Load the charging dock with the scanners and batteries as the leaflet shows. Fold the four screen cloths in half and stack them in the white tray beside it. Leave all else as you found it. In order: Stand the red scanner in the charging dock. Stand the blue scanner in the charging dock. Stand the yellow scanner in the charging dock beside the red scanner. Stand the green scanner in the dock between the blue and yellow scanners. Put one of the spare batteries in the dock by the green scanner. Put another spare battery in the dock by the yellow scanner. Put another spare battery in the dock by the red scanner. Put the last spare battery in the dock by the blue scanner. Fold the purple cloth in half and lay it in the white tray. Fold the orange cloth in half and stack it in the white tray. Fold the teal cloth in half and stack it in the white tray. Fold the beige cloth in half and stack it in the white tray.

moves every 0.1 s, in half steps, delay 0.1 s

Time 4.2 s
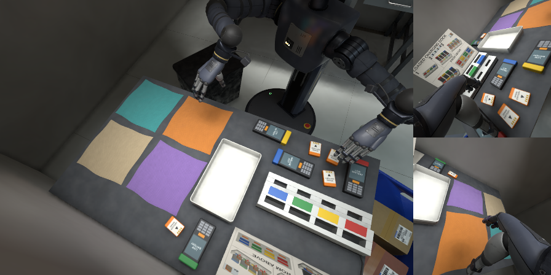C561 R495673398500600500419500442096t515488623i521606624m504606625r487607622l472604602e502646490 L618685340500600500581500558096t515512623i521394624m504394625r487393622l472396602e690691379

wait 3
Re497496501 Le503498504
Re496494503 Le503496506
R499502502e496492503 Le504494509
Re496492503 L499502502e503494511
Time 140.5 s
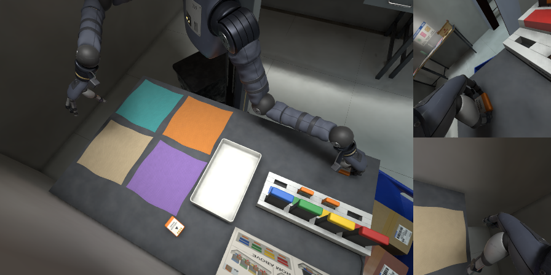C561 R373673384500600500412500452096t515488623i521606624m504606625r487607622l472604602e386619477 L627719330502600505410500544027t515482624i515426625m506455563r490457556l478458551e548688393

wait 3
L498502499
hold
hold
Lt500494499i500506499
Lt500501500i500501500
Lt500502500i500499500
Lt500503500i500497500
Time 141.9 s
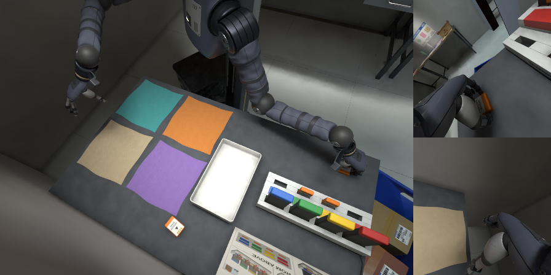C561 R372673384500600500412500452096t515488623i521606624m504606625r487607622l472604602e386619477 L627719330502600505410500544034t515487624i515422625m506456564r490458557l478458552e548688393

Li500494500m500500506r500501504l501502505
Lm500501505l501501504
Lm500501504r500499504l501501504
L500502500505500498500m500500503l500500502
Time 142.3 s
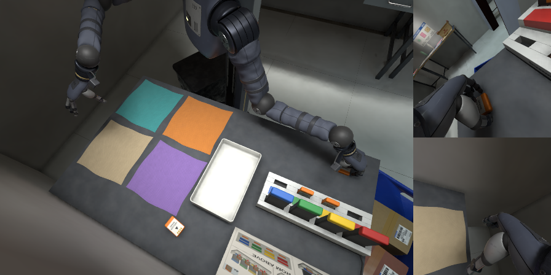C561 R373673384500600500412500452096t515488623i521606624m504606625r487607622l472604602e386619477 L627719330502600505410500544036t515488624i515417625m506456572r490460562l479461557e548688393

L500502500513500493500i500499500r500500502l500500502
L499502497519500490500r500500502
L497502496525500488500r500501501
L498504495527500488500t500497500i500504500
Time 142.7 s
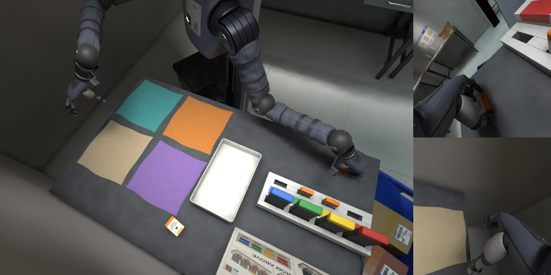C561 R372673384500600500412500452096t515488623i521606624m504606625r487607622l472604602e386619477 L627719330508599515410500545037t515488624i515416625m506456574r490459565l478461560e548688392

L498504495530500487500t500492500i500509500m500500498r500500498l500500498
L497504496531500485500t500488499i501513500m500500497r500500497l501500497
L499504497528500486500i501511499m500500497
L499506497525500488500i501507499m500500497r500500497l501499497
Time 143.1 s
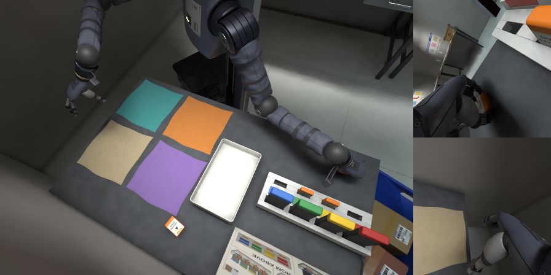C561 R373673384500600500412500452096t515488623i521606624m504606625r487607622l472604602e386619477 L627719329518592535410500545027t515481624i515423625m506456572r490460563l479461558e550686389

L499504497518500492500t500501500i500499500m500500497r500500497
L500504500r500499498
Lm500500501r500500501l500500501
Lm500500503r500500503l500501502
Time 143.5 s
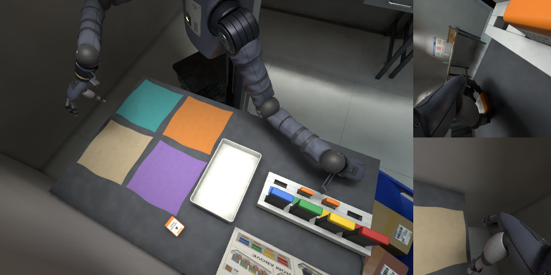C561 R372673384500600500412500452096t515488623i521606624m504606625r487607622l472604602e386619477 L627719329522587545411500545028t515482624i515423625m506456569r490459561l479460555e551685386

hold
Lt500496500i500504500r500500502l500500502
Lt501491499i501508499m500500499r500500499l500500499
Lt501488499i501511499m500500497r500500497l501500498
Lt501489498l501499498
Lt501488498i501512498m500500497r500500497l501499498
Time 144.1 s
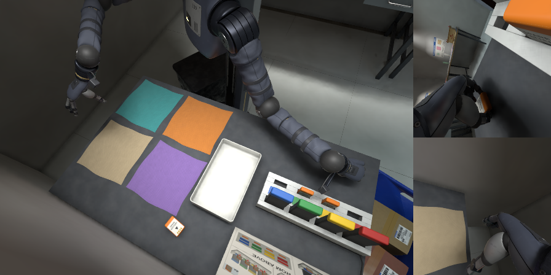C561 R372673384500600500412500452096t515488623i521606624m504606625r487607622l472604602e386619477 L627719329522587545411500545026t515481624i515424625m506456570r490460562l479461556e551685386

Lt501488498m500500497r500500497l500500498
Lm500500497l500500498
Lm500500497r500499497l500500498
L501502503500500500500
Lt502483497i502517497m500499498l500499498
Lt502481496i502519496m500499498r499499499
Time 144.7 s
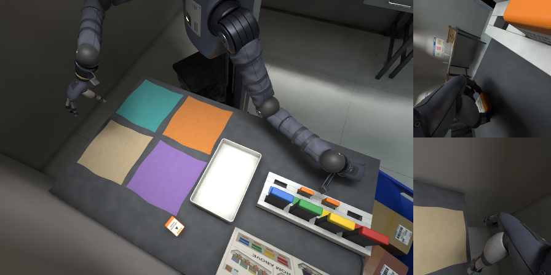C561 R373673384500600500412500452096t515488623i521606624m504606625r487607622l472604602e386619477 L627719329522587545411500545026t515480624i515424625m506456565r490459557l479460552e551685386

L500490500
L500464500r499499499l500499499
L501444498495500502500r500499499
L500442496485500508500t501481496
L501450489478500511500
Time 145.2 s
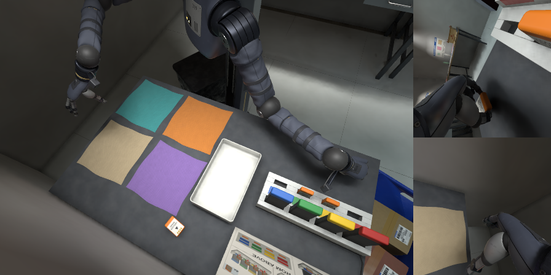C561 R373673384500600500412500452096t515488623i521606624m504606625r487607622l472604602e386619477 L627713329522587544410500545026t515480624i515425625m506455563r490458556l478458551e552685386

L499460481474500513500
L498470474472500514500
L499478472470500513500
L499480472470500513500
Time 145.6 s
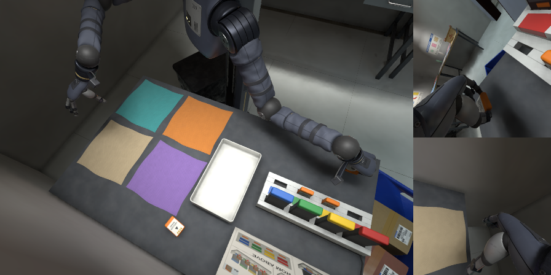C561 R373673384500600500412500452096t515488623i521606624m504606625r487607622l472604602e386619477 L626705325513595527411500545026t515480624i515425625m506455563r490457556l478458551e552684383

L497480471471500516500
L498480474471500516500
L500482475470500513500
L497482476470500513500
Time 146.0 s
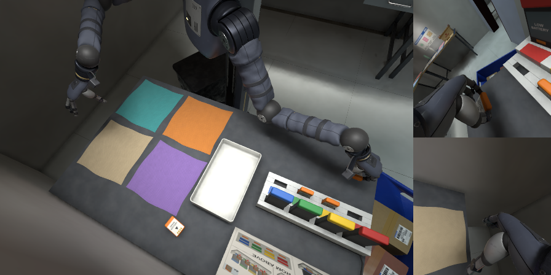C561 R373673384500600500412500452096t515488623i521606624m504606625r487607622l472604602e386619477 L625701318502600505411499545026t515480624i515425625m506455563r490457556l478458551e551683380

L497482476472500514500
L499484477472500514500
L499486477470500513500
L499488477470500513500
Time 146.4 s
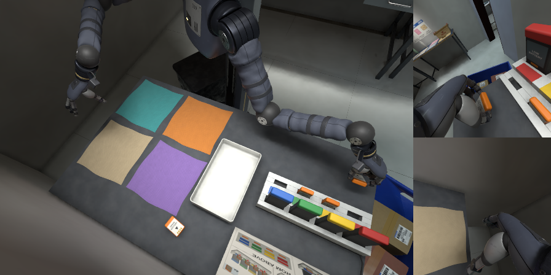C561 R373673384500600500412500452096t515488623i521606624m504606625r487607622l472604602e386619477 L625697312492598484411500545026t515480624i515425625m506455563r490457556l478458551e550683376

L498488474472500514500
L498490474471500516500
L498492474471500516500
L498496474470498513500
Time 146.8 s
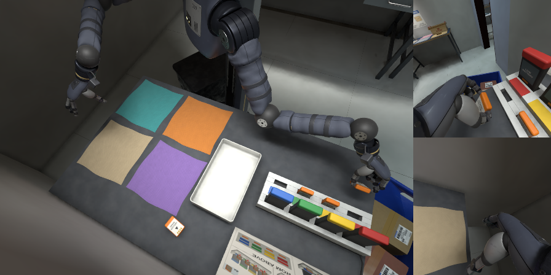C561 R373673384500600500412500452096t515488623i521606624m504606625r487607622l472604602e386619477 L624695306481591463411500545026t515480624i515425625m506455563r490457556l478458551e548682373

L497498471470498513500
L496498470472500514500
L497498469472500514500
L497500469470500513500
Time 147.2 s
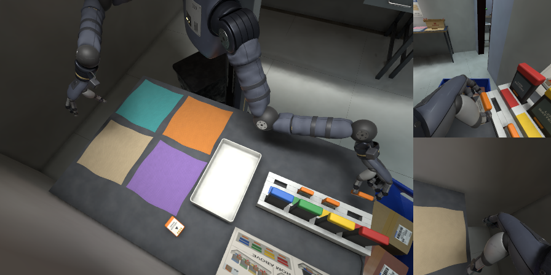C561 R373673384500600500412500452096t515488623i521606624m504606625r487607622l472604602e386619477 L623693299472579445411500545026t515480624i515425625m506455563r490457556l478458551e547681370

L497502469470500513500
L498502470472500514500
L497504471471500516500e504498502
L497514476475500512500e508506518
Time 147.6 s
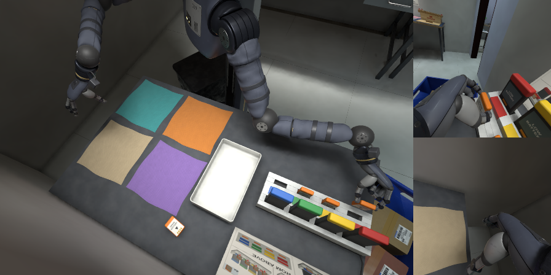C561 R373673384500600500412500452096t515488623i521606624m504606625r487607622l472604602e386619477 L622693291465562430411500545026t515480624i515425625m506455563r490457556l478458551e546680367

L498532487485498508500e510510528
L498530495e508508523
L500516500497500501500t500481496r500499500e505504512
hold
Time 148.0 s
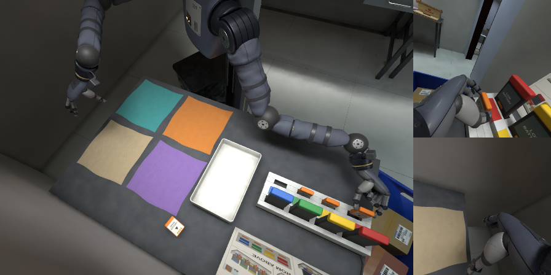C561 R373673384500600500412500452096t515488623i521606624m504606625r487607622l472604602e386619477 L622698287462551423410500544026t515480624i515425625m506455563r490457556l478458551e547681371

hold
hold
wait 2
L500496500
hold
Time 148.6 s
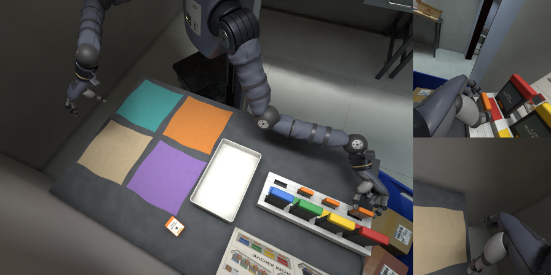C561 R373673384500600500412500452096t515488623i521606624m504606625r487607622l472604602e386619477 L622698287461550423411500545025t513480624i515425625m506455563r490457556l478458551e548681372

Lt503481496
hold
hold
L500504500
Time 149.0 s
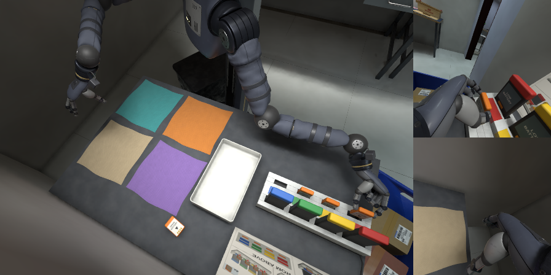C561 R373673384500600500412500452096t515488623i521606624m504606625r487607622l472604602e386619477 L622698287461550423411500545026t514480624i515425625m506455563r490457556l478458551e548681372

L499510497e505504512
L499512497e508506518
L500512500e508504515
L499512502e504502509
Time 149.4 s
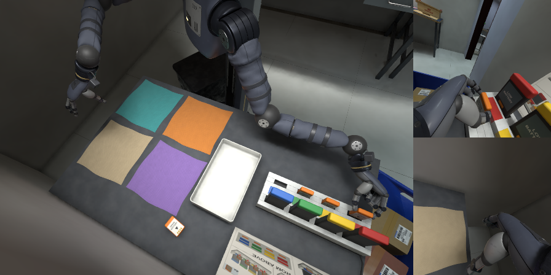C561 R373673384500600500412500452096t515488623i521606624m504606625r487607622l472604602e386619477 L622700287461550423411500545026t514480624i515425625m506455563r490457556l478458551e549682373

L499510502
hold
hold
L500500500
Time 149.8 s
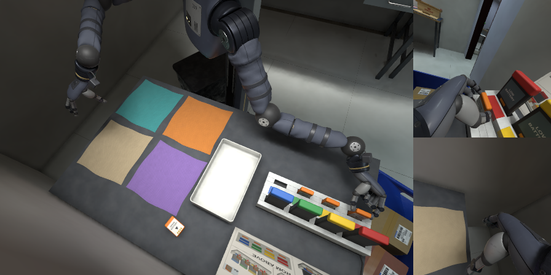C561 R373673384500600500412500452096t515488623i521606624m504606625r487607622l472604602e386619477 L621702287461550423411500545026t514480624i515425625m506455563r490457556l478458551e549682375

hold
hold
L500504500
L500512500
L502514501
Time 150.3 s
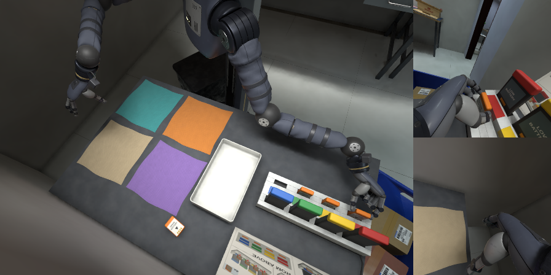C561 R373673384500600500412500452096t515488623i521606624m504606625r487607622l472604602e386619477 L621703287461550423411500545026t514480624i515425625m506455563r490457556l478458551e549682375

L502514501
L499514502
L499514502
hold
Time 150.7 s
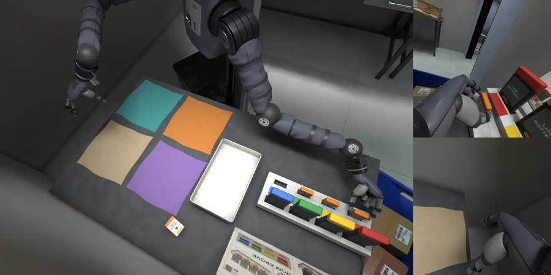C561 R373673384500600500412500452096t515488623i521606624m504606625r487607622l472604602e386619477 L622706287461550423411500545026t514480624i515425625m506455563r490457556l478458551e550682375

L500504500
hold
hold
Lt502485497i502514498
Lt500495499i500505499
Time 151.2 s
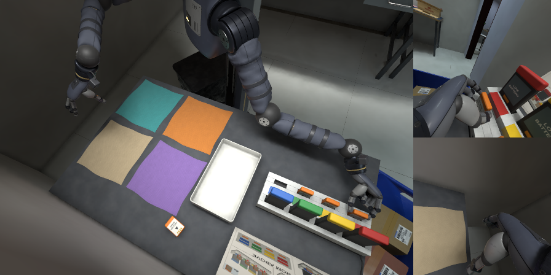C561 R373673384500600500412500452096t515488623i521606624m504606625r487607622l472604602e386619477 L622706287461550422411500545026t515480624i515425625m506455563r490457556l478458551e550682375

Lt500501500i500499500
Lt499502500i499498500
Lt500503500i500497500
Lt500504500i500496500
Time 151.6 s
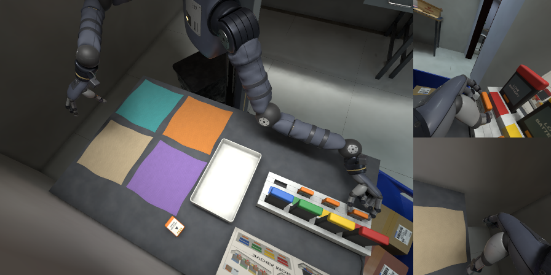C561 R373673384500600500412500452096t515488623i521606624m504606625r487607622l472604602e386619477 L622707287461550423411500545029t515482624i515423625m506455563r490457556l478458551e550682375

Lt500509500i500492500m500501505r500502503l500502504
Lt500507500i500495500m500502507r500501503l500501503
Lm500502508r500502507l501502506
Lm500500506r500501504l501500503
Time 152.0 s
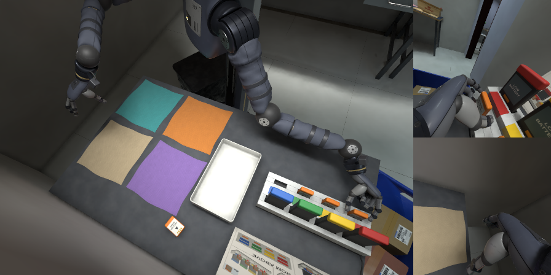C561 R373673384500600500412500452096t515488623i521606624m504606625r487607622l472604602e386619477 L622707287461550423411500545039t515490624i515416625m506457569r490458559l478459554e550682375

Lm500499504l500500503
Lr500500502l500500502
hold
Lm500500501r500500502
Lr500500502l500500501
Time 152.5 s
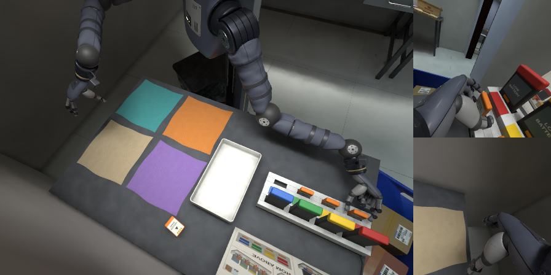C561 R373673384500600500412500452096t515488623i521606624m504606625r487607622l472604602e386619477 L622707287461550423411500545040t515491624i515416625m506456574r490459564l478460558e550682375

L501496503t500501500i500499500
L508482518
L514466533r500501501l501501501e512506527
L505456537504508497500e523506542
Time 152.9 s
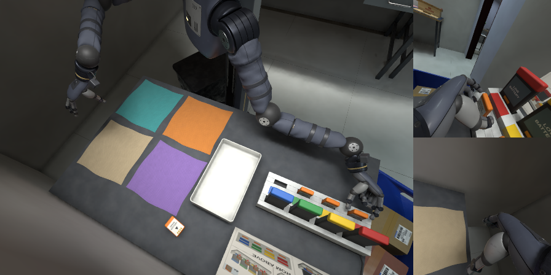C561 R373673384500600500412500452096t515488623i521606624m504606625r487607622l472604602e386619477 L623704289461550422411500545041t515492624i515415625m506456574r490459565l478460559e550682376

L486454534510516494500e523504542
L457462533511522492500
L430472537511524492500
L417480539511522492500
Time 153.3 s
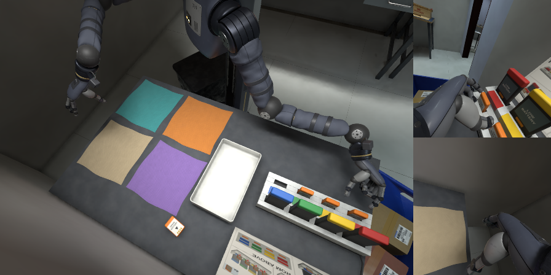C561 R373673384500600500412500452096t515488623i521606624m504606625r487607622l472604602e386619477 L617696297455557431416501555041t515492624i515415625m506456574r490460566l479461560e553684384

L414484540511522492500
L414490540511522492500e465520535
L414492540510522494500e459520525
L415496538508524493500e460518528
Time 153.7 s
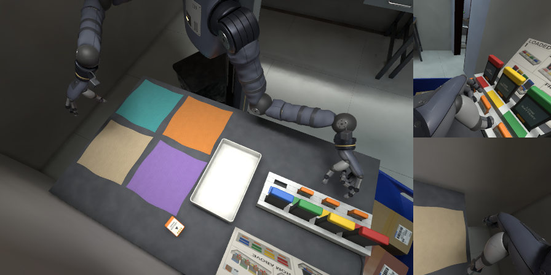C561 R373673384500600500412500452096t515488623i521606624m504606625r487607622l472604602e386619477 L599693306450565443426501567041t515492624i515415625m506456574r490460566l479461560e546689393

L414502537506526494500e465514535
L412506536505526496500
L411506534503524495500
L410508531503524495500
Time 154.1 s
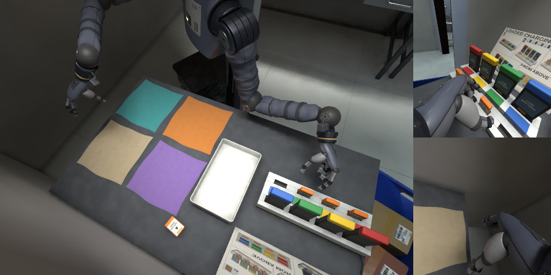C561 R373673384500600500412500452096t515488623i521606624m504606625r487607622l472604602e386619477 L580694314444570456438501579041t515492624i515415625m506456574r490460566l479461560e537692401

L410510528502524496500
L410512526502524496500e445508518
L410512524503524495500e423508487
L409510521505524496500e411504467
